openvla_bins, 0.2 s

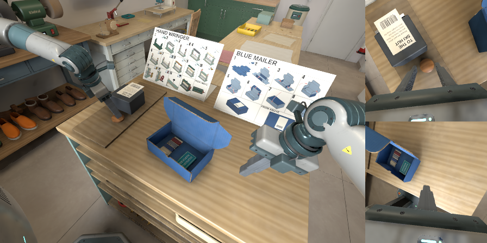R 174 137 489, -30 54 79, 89 45 3, 0. L -297 -48 767, 16 58 80, 63 56 -54, 62. Base. Camera 576, 6 -72 -69

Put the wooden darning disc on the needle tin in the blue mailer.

128 128 128 128 128 128 0 128 138 136 128 128 128 160 128 128 128
